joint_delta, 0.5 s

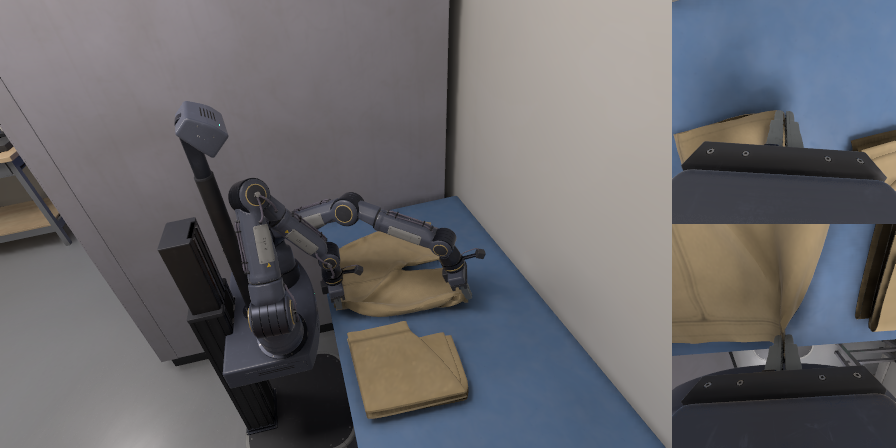R joints -87 51 -56 134 47 35 -5, 255 -42 46, 0 0 -100, 0 -100 0, 3. L joints -30 79 -2 35 -17 54 11, 672 -143 66, 32 -19 -93, -41 -91 4, 3. Torso joints 484. Base. Camera 234 -966 1049, 5 81 -58, 98 -17 -14

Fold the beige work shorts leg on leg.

R454460468475413550595497 L454455418552490450715497 B500500500
